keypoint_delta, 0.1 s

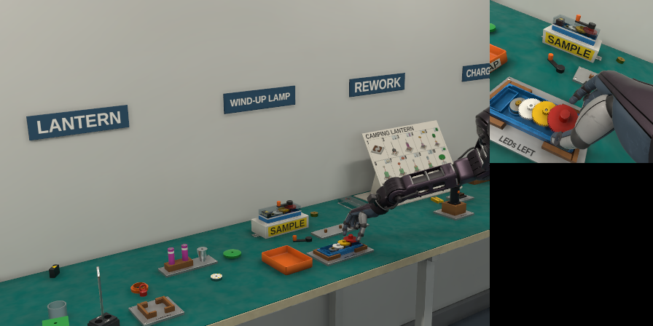R 310 687 1710, -36 91 -22, -52 0 86, 31, tips 13 9 105, 13 69 105, 5 37 59, -8 34 52, -18 34 46. Base. Camera 737, -1 25 97, 100 3 0

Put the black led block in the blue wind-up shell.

R500466500494501501498501514t500500500m500500503r500500501l501500503 B500500500
